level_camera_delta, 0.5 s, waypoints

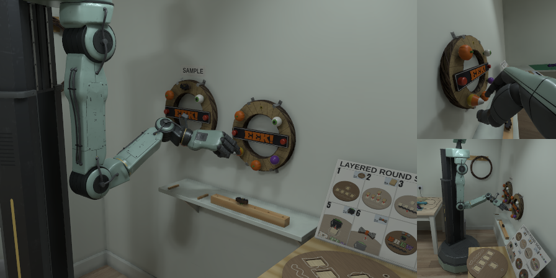R 86 372 1432, 66 63 40, 70 -34 -62, 23, tips 20 27 149, 19 85 150, 8 52 87, -14 48 79. Camera 566, 0 22 98, 100 -1 0

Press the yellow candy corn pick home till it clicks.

R477510509500500500499t500500500i500499500m500501502r500500500
